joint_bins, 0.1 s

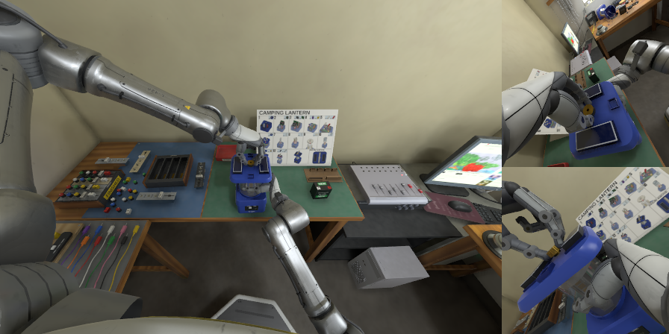R joints 2 2 -37 112 -3 -33 88, 561 75 165, 29 94 -20, 96 -29 0, 88, tips 10 0 134, 25 104 136, 7 104 136, -11 105 132. L joints 105 60 -112 124 84 -22 17, 563 74 258, 0 1 -100, -33 94 1, 17, tips 16 -34 134, 25 -69 135, 7 -66 134, -11 -46 60. Torso joints 782. Base. Head 8 46. Camera 134 12 680, 69 10 -72, 14 -99 0

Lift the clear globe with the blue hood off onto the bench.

128 128 128 128 128 128 128 180 128 128 128 128 128 128 128 128 128 128 128 128 117 129 138 134 98 108 172 5 128 128 128 128 128 128 128 128 128 128 128 128 128 128 128 128 128 128
